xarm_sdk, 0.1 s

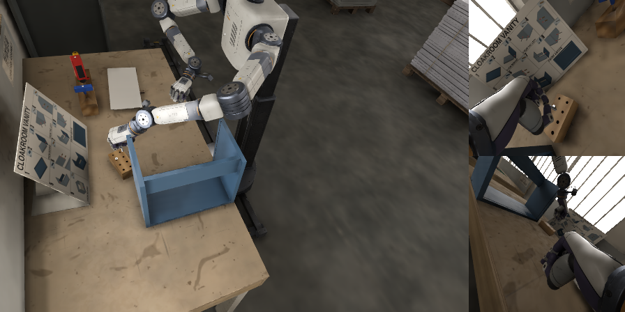R 370 39 915, 32 34 -88, 62 63 47, 0, tips 21 44 80, 17 46 124, 6 44 74, -10 40 66, -22 39 60. L 672 286 964, 9 -2 -100, -96 28 -9, 0, tips 17 -36 106, 19 -54 108, 6 -43 67, -10 -42 60, -21 -40 55. Base. Camera 667 1101 1888, -35 -54 -76, -92 37 16
right.set_servo_cartesian([369.5, 39.4, 914.5, 152.1, -0.1, 135.9])
right.set_gripper_position(0)
right.move_thumb(21.5, 43.9, 80.4)
right.move_index(17.4, 46.3, 124.0)
right.move_middle(5.9, 43.5, 74.1)
right.move_ring(-10.0, 39.8, 66.4)
right.move_little(-22.1, 39.0, 60.0)
left.set_servo_cartesian([671.6, 285.9, 964.4, -174.7, 0.2, -106.4])
left.set_gripper_position(0)
left.move_thumb(17.3, -36.1, 105.9)
left.move_index(18.7, -54.4, 108.1)
left.move_middle(6.4, -43.4, 67.1)
left.move_ring(-9.7, -41.8, 60.2)
left.move_little(-21.5, -40.3, 54.5)
base.move(0.0, 0.0, 0.0)

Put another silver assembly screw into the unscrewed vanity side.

right.set_servo_cartesian([369.4, 39.4, 914.6, 152.1, -0.1, 135.9])
right.move_thumb(21.4, 44.1, 80.4)
right.move_index(16.8, 48.5, 124.5)
right.move_middle(5.9, 43.4, 74.8)
right.move_ring(-9.9, 39.8, 66.7)
right.move_little(-21.9, 38.7, 60.1)
left.set_servo_cartesian([663.2, 284.4, 971.5, -173.3, 0.4, -105.9])
left.move_thumb(17.6, -37.4, 104.6)
left.move_index(18.7, -51.8, 106.8)
left.move_middle(6.4, -43.4, 67.3)
left.move_little(-21.2, -40.3, 54.6)
base.move(0.0, 0.1, 0.0)
